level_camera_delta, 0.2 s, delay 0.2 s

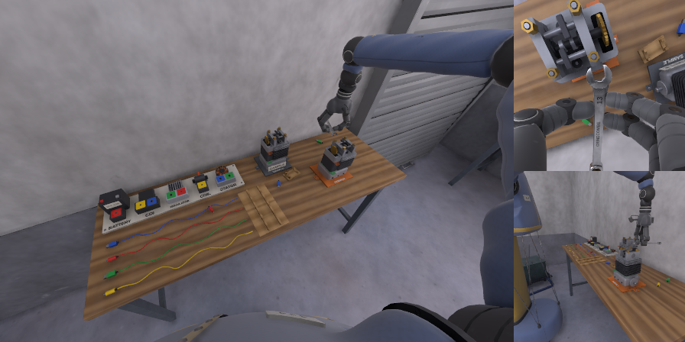R 368 578 798, -3 100 0, -100 -3 0, 10, tips 0 -17 158, 15 15 160, -15 15 159. Base. Head -4 47. Camera 800, 0 74 67, 100 0 0

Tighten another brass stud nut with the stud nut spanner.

R571484470500562500490t500506497i500496498m500494497 B500500500 E501500
